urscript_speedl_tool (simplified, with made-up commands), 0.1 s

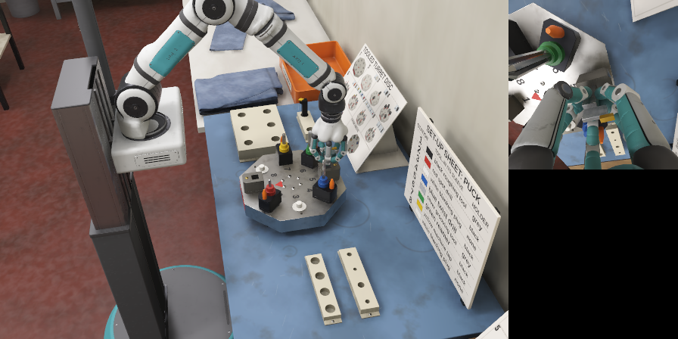R 164 1033 1281, -3 100 0, 45 1 -89, 17, tips 0 -17 146, 15 -4 146, 10 12 146, -10 13 146, -17 -6 146. Base. Camera 1192, -4 64 77, 100 6 0

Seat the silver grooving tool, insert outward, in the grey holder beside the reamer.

speedl(in_tool([0.004, 0.002, -0.010, 0.00, 0.00, 0.00]), a=5)
rq_move(226)
set_thumb([0.000, 0.000, 0.000])
set_index([0.009, -0.006, -0.005])
set_middle([0.000, 0.000, 0.000])
set_ring([0.000, 0.000, 0.000])
set_little([0.000, 0.000, 0.000])
set_base([0.000, 0.000, 0.00])
